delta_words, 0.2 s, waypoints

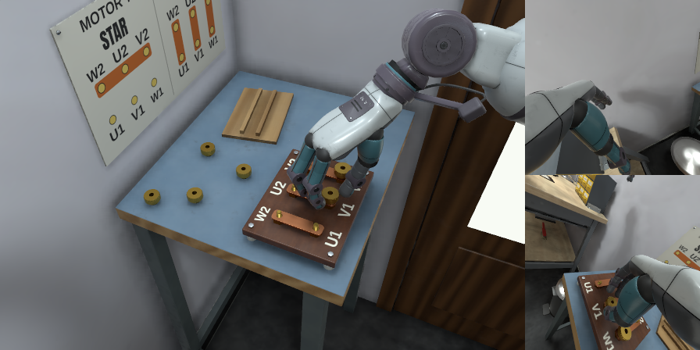R 85 507 460, -11 99 -3, -94 -11 -31, 30, tips 22 34 153, 34 83 154, 9 84 154. L -296 239 91, 0 100 0, 90 0 -43, 119, tips 21 13 152, 30 -130 154, 6 -130 154. Base. Camera 570, -3 71 70, 100 4 0

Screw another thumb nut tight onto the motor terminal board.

R right 1 down 4 away 1 tipaway 2 ccw 10 tipright 6 close 2t499501500i499497500m500497500 L left 1 down 1 tipaway 0 B500500500
